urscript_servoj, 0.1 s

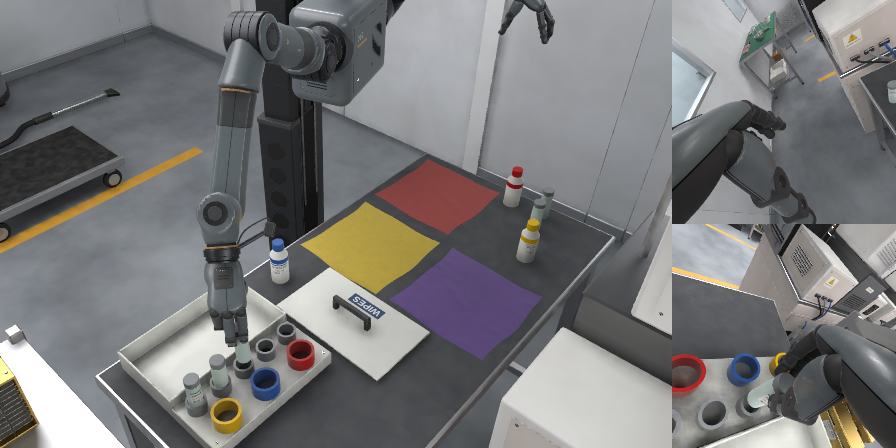R joints 3 127 -84 90 70 10 85, 209 -826 154, 1 -1 -100, 51 -86 1, 21, tips 17 28 123, 25 65 125, 6 65 124, -14 42 57. L joints 57 114 -38 141 89 -63 57, 478 267 359, -1 -1 -100, -100 0 1, 96, tips 17 13 122, 29 -106 123, 6 -107 125, -18 -107 121. Torso joints 689. Base. Camera 700 -1469 1039, -32 71 -63, 91 41 0
servoj([0.0516, 2.2091, -1.4699, 1.5682, 1.2284, 0.1778, 1.4754]) # right
rq_move(198) # right
set_thumb([0.017, 0.028, 0.123]) # right
set_index([0.025, 0.065, 0.125]) # right
set_middle([0.006, 0.065, 0.124]) # right
set_ring([-0.014, 0.042, 0.057]) # right
servoj([0.9964, 1.9843, -0.6673, 2.4686, 1.5522, -1.0994, 0.9891]) # left
rq_move(0) # left
set_thumb([0.017, 0.013, 0.122]) # left
set_index([0.029, -0.106, 0.123]) # left
set_middle([0.006, -0.107, 0.125]) # left
set_ring([-0.018, -0.107, 0.121]) # left
set_torso([0.689])
set_base([0.000, 0.000, 0.0000])

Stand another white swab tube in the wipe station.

servoj([0.0205, 2.2036, -1.4467, 1.5605, 1.1918, 0.1733, 1.5131]) # right
rq_move(240) # right
set_thumb([0.018, 0.035, 0.122]) # right
set_index([0.025, 0.060, 0.124]) # right
set_middle([0.006, 0.063, 0.123]) # right
set_ring([-0.013, 0.042, 0.057]) # right
servoj([0.9961, 1.9829, -0.6673, 2.4678, 1.5516, -1.1000, 0.9891]) # left
